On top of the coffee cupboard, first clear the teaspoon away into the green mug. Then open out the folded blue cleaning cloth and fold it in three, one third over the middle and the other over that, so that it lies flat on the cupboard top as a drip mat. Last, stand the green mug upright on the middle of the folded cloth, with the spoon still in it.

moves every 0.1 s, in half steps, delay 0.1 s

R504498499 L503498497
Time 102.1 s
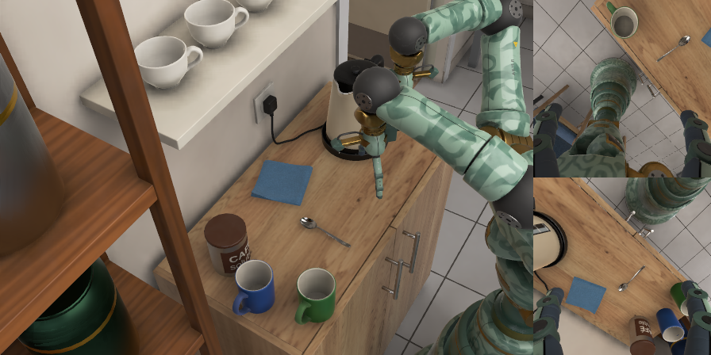C547 R548699477500600500520500402083t500451596i500549597e599670510 L526681418500600500480500598083t500550596i500451597e574657381

R502500499
R499504504498506501500
R496510514494514502500 L504500499
R493518525490522503500e499530523
R487530533488528502500e497542530
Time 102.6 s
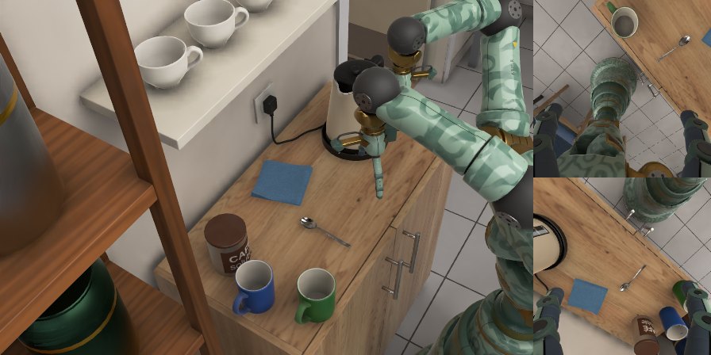C547 R546701479499600497513497401083t500450596i500549597e599673513 L526681418500600500480500598083t500550596i500451597e575657381

R482542537485534500500e493552533
R477554536483540499500e488564535
R474566531482542497500e481572535
R468578520483540493500e470578532
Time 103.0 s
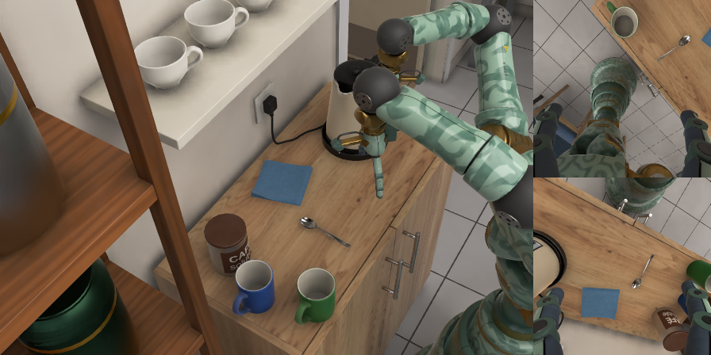C547 R542709486498599487489487401083t500450596i500549597e598683519 L526681418500600500480500598083t500550596i500451597e574657381

R464586505484538490500e458584527
R461592489488536487500e447582518
R458594471492532486500e438576508
R457590454495526485500e429568501
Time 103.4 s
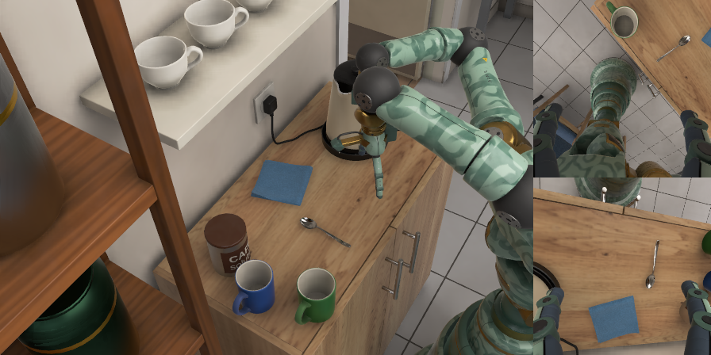C547 R534728488500597476460478411083t500450596i500549597e590700524 L526681418500600500480500598083t500550596i500451597e575657381

R460582443502520487500
R464574436509516489500e421546480 Le499502502
R467566433514514492500e419534474
R470554434518510497500e424520469
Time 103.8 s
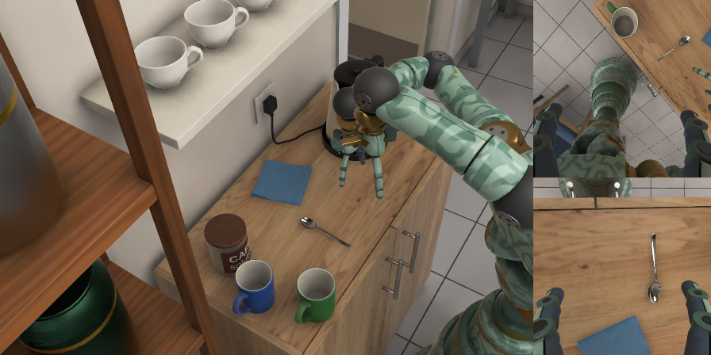C547 R525747476506597476444483419083t500450596i500549597e574713522 L526681418500600500480500598083t500550596i500451597e575657381

R478546440519508501500e434512468
R482534449520506504500e442500467
R485526458518504505500e451492471
R488520468514504506500e460492472
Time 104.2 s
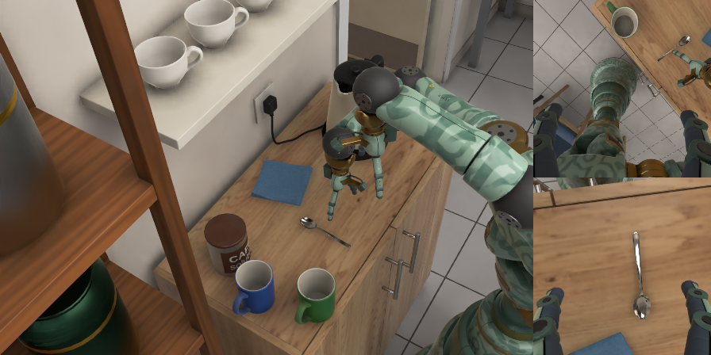C547 R518758462504600492438496421083t500450596i500549597e557715513 L526681418500600500480500598083t500550596i500451597e575657381

R491512478512504507500e470494478
R495506485510502505500e478498482
R500504492e489500491
R501500498e498498499
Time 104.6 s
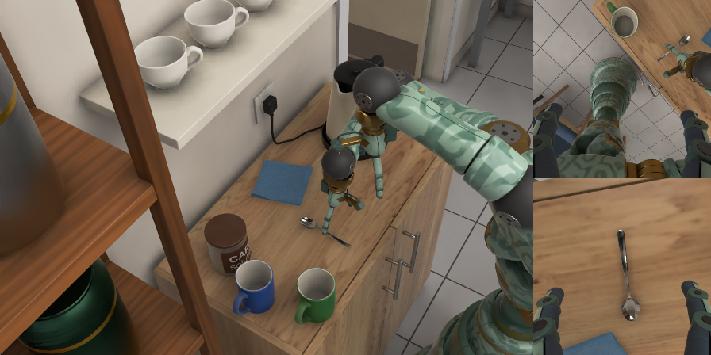C547 R516761458500600500437500422083t500450596i500549597e552714510 L527681418500600500480500598083t500550596i500451597e575656381

hold
hold
hold
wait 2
R505498496
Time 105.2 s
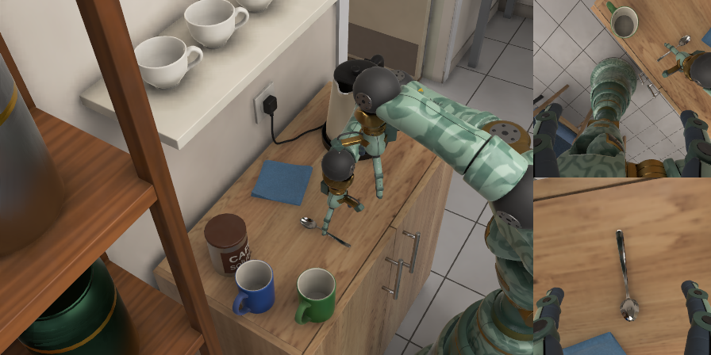C547 R516761458500600500437500422083t500450596i500549597e552714510 L526681418500600500480500598083t500550596i500451597e575657381

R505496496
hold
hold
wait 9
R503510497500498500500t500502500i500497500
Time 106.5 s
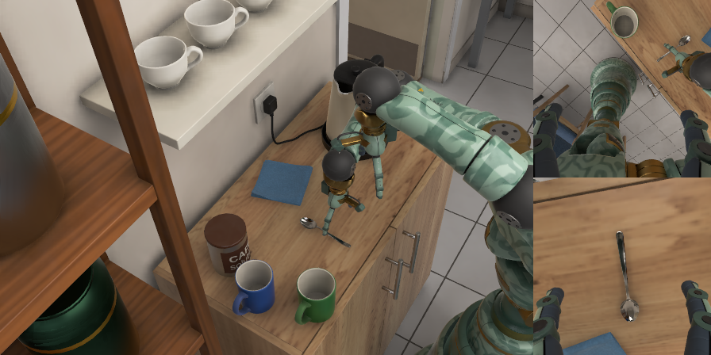C547 R516761458500600500437500422083t500450596i500549597e552714510 L526681418500600500480500598083t500550596i500451597e575657381

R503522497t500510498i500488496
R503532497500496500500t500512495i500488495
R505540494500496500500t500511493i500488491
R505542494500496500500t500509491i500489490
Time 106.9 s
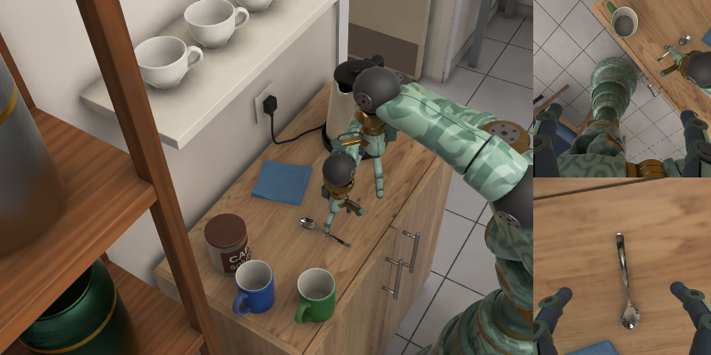C547 R517767458500600500439500421064t500461594i500537594e552716509 L526681418500600500480500598083t500550596i500451597e575657381

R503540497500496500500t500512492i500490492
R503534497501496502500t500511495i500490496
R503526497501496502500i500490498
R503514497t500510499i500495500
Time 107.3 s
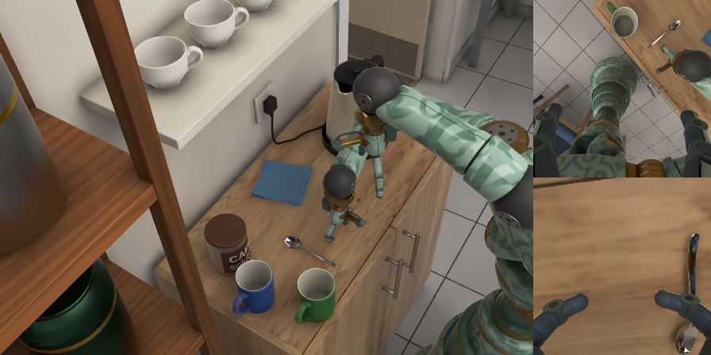C547 R517775457500600500441500419041t500474585i500525585e551718509 L526681418500600500480500598083t500550596i500451597e575657381

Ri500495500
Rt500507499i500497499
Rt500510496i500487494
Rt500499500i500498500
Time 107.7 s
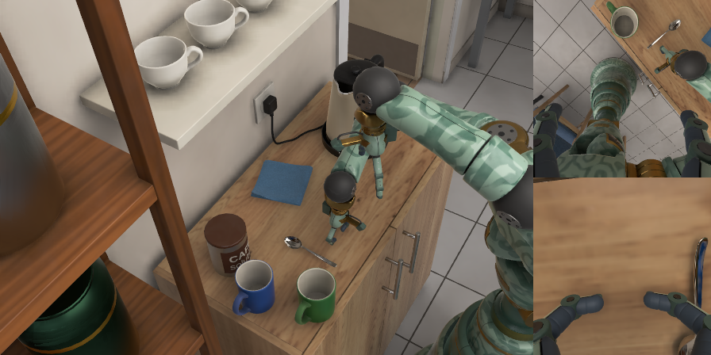C547 R517777457500600500442500419022t500484584i500518584e551719508 L526681418500600500480500598083t500550596i500451597e575657381

R498498494t500501499i500492497
R484498474t500496502i500504503
R468500451
R461500439500502500500
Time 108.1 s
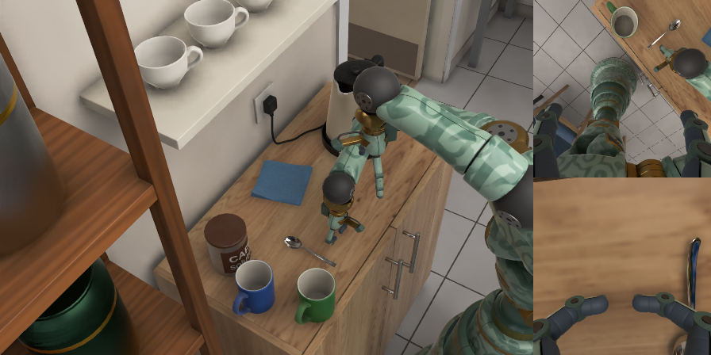C547 R514777453500600500442500419017t500485584i500513583e546720504 L527681418500600500480500598083t500550596i500451597e575657381

R464500442
R479500465
hold
hold
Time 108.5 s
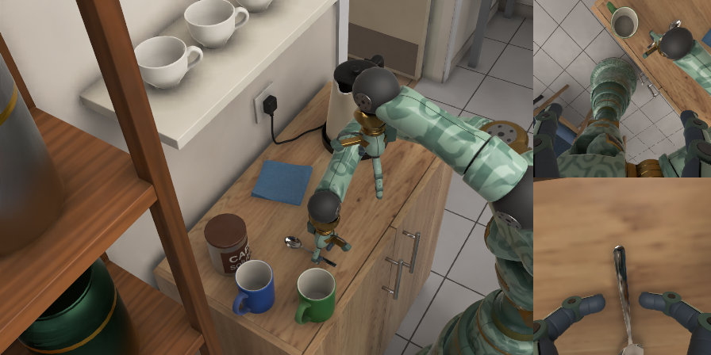C547 R508777443500600500441500419021t500484584i500516585e541721496 L526681418500600500480500598083t500550596i500451597e575656381

hold
R500510500500496500500e496500495
R500520500500492500500e496502495
R500520500
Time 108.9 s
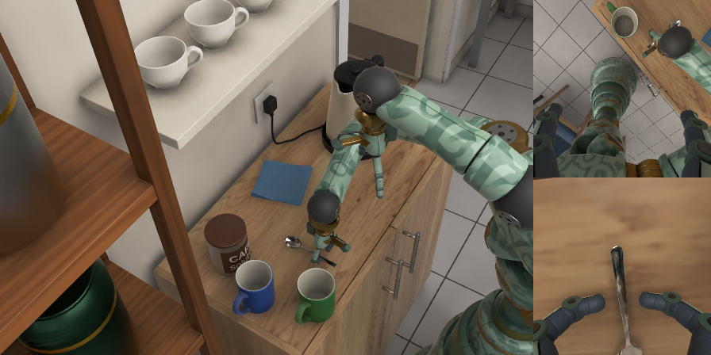C547 R508778444500600500442500419021t500484584i500516585e540721496 L527681418500600500480500598083t500550596i500451597e575656381

R501516498
R503516497
R502514499
R502506499
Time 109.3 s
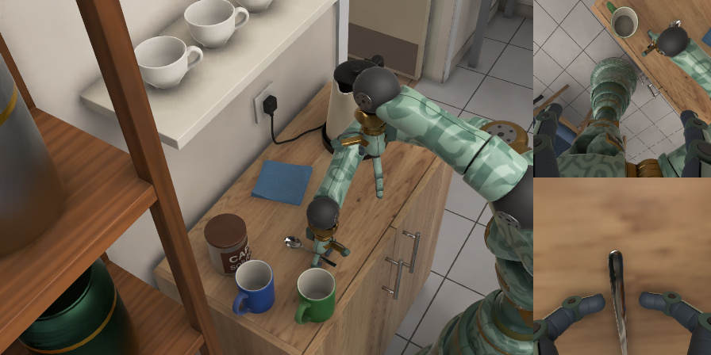C547 R508782444500600500444500417021t500484584i500516585e540722495 L526681418500600500480500598083t500550596i500451597e575657382

R502506499
hold
hold
R502502499t500505502i500496502
Rt500505501i500496501
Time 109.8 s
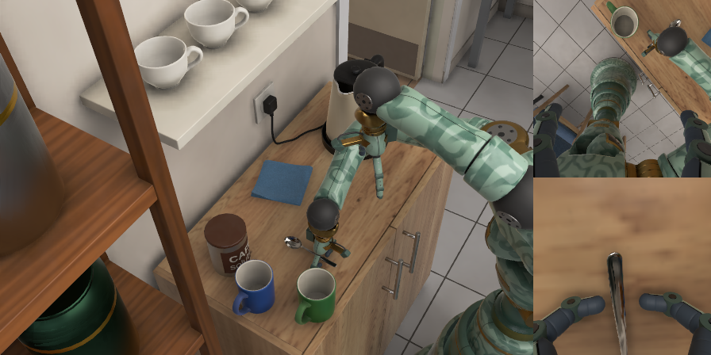C547 R508783444500600499444500417020t500485583i500516584e540723495 L527681418500600500480500598083t500550596i500451597e575657382

Ri500496501
Rt500502501i500496501
Rt500502501i500496501
Ri500496501
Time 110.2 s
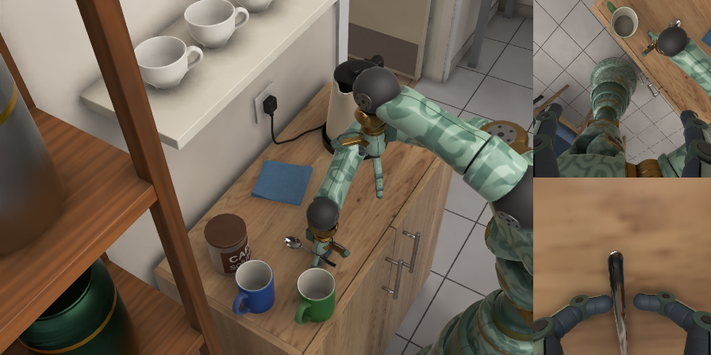C547 R507783444500600499444500417011t500489583i500511584e540723495 L527681418500600500480500598083t500550596i500451597e575657382

Rt500502501i500496501
Rt500503501i500496501
Ri500496501
Rt500500501i500499501
Rt500500499i500497498
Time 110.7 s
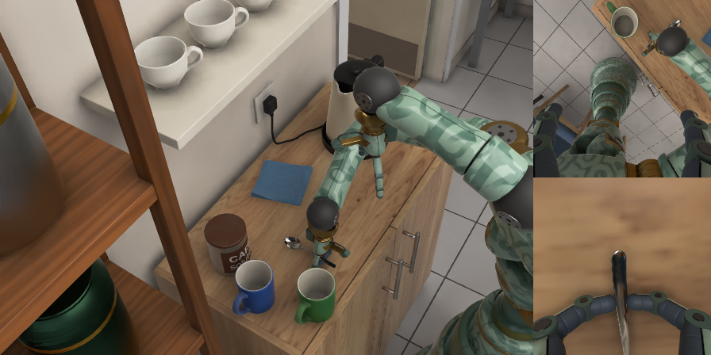C547 R507783444500600499444499417005t500491584i500508584e540723495 L527681418500600500480500598083t500550596i500451597e575657382

Rt500502498i500495497
Rt500502499
Ri500496499
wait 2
R502496499
R502492499
